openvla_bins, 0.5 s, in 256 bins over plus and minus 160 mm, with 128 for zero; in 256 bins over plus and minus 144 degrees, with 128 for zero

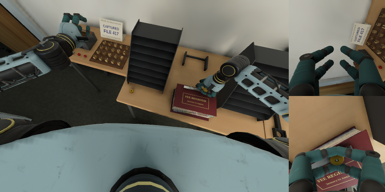R 343 -26 594, 0 39 92, 72 64 -27, 0, tips 19 -3 108, 19 3 108, -19 3 107, -19 -4 108. L -269 -309 439, 6 -84 54, -1 54 84, 13, tips 19 15 131, 19 -15 131, -19 -15 131, -19 15 131. Base. Head 4 67. Camera 616, 0 -39 -92

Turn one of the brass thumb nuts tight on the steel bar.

128 128 128 128 113 92 73 128 106 131 128 152 134 128 150 133 128 105 134 128 128 128 128 128 128 31 128 128 128 128 128 128 128 128 128 128 128 128 128 128 128 128 128
